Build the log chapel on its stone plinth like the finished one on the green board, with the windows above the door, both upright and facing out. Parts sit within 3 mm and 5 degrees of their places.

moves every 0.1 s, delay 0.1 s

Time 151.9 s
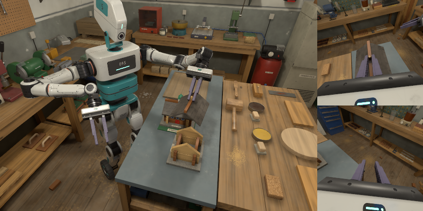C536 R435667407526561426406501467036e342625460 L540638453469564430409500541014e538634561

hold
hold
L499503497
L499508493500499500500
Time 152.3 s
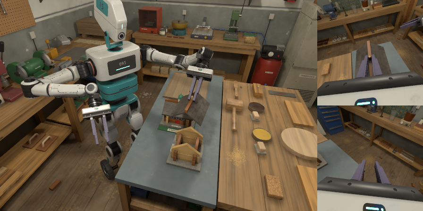C536 R435667407526561425405500467036e343625459 L541638454469564430409500540014e538634561

L499517486500497500500
L498524480500496500500
L498531474500495500500
L498536471500494500500
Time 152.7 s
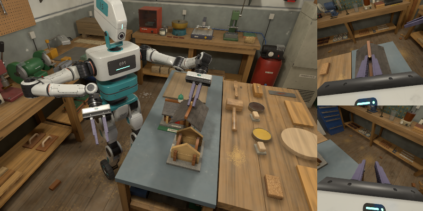C536 R435667407526561425405500467036e343625459 L540646448471564429407500537014e536637559

L498538474500494500500
L498536479499496500500
L499532487499497500500
L500526495
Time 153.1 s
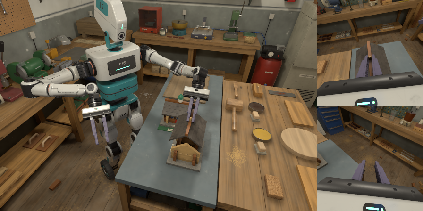C536 R435667407526561425405500467036e343625459 L539664436477564427404500530014e531644553

L500517499
L500510500
hold
L500501500
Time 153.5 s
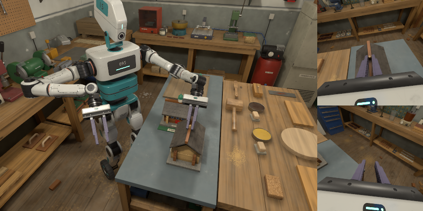C536 R435667407526561425405500467036e343625459 L539671435478564426404500529014e531647554

hold
hold
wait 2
L499503500
L499506500501500499500
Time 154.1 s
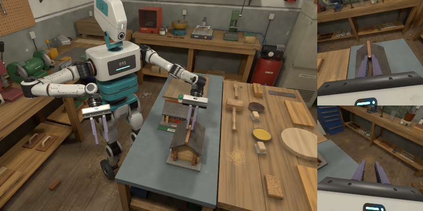C536 R435667407526561425405500467036e343625459 L539671435478564426404500529014e531647553

L500509500
L500510500500500500500
L500510501
L500508501
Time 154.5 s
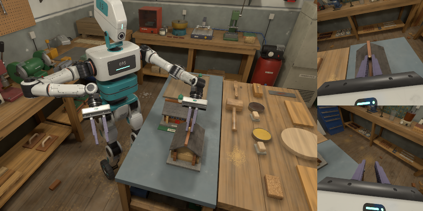C536 R435667407526561425405500467036e343625459 L539675435478565427404500529014e530649553

L500507500
L500505500
hold
hold
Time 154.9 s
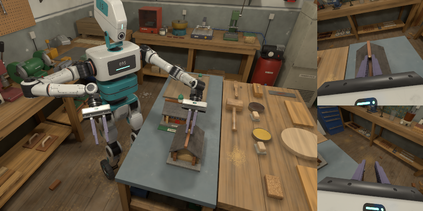C536 R435667407526561425405500467036e343625459 L539678435478565427404500529014e530650554

L500500500500500500521
hold
hold
hold
hold
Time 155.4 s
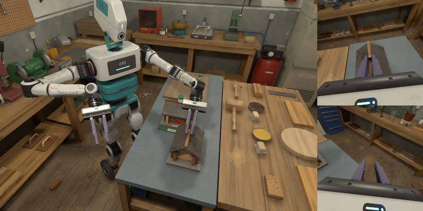C536 R435667407526561425405500467036e343625459 L539678435478564427404500529026e530651554

hold
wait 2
L500494500
L500486500
L500475502
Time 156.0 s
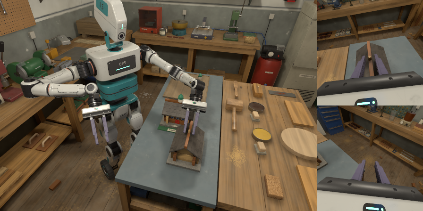C536 R435667407526561425405500467036e343625459 L539677435478564427404500529035e530650554

L501468507500498500500
L506468520500494500500
L510474534500491500500e523505532
L513483545500489500500e524512542
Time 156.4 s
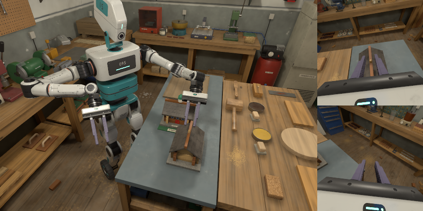C536 R435668407526561426405500467036e343625459 L540665439482565426403500524035e534646558

L514492550500488500504
L515499552500487500500
L515503553501486501500
L515505553501487501500
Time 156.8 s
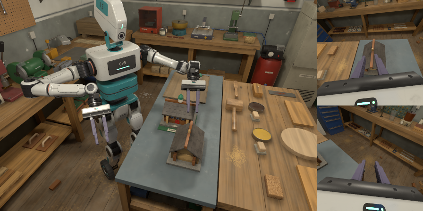C536 R435667407526561426406500467036e343625459 L546660460496564423400501506035e544651578

L515505553500487500509
L515505554500487500500
L515505554501487501500
L516505554501486501500
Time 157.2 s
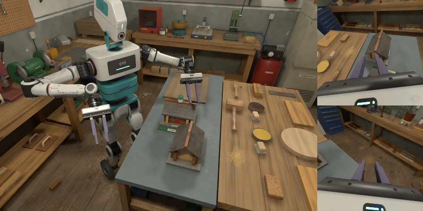C536 R435667407526561426406500467036e343625459 L552662484512564424401501485044e548654601

L516505554501486500505
L515505554500486500500
L515505554500486501500
L515505554501487501500
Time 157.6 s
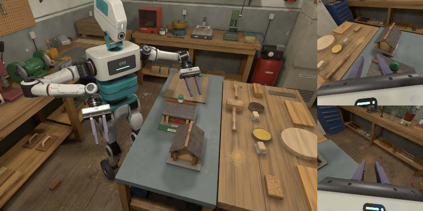C536 R435667407526561426406500467036e343625459 L559664507528564428407501464049e545649625

L515505554501487500505
L515505554501486500500
L514504555501486500505e463443547
L515504555500487500500e457447539
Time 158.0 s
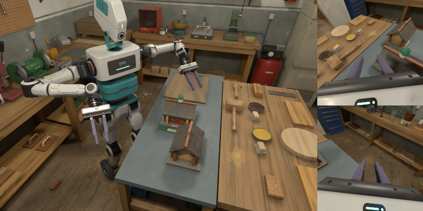C536 R435667407526561425406500467036e343625459 L565666531542564436416500446054e535631649

L515504555500487500500
L515504555501486500500
L515504555501486500500
L514504556500486500500
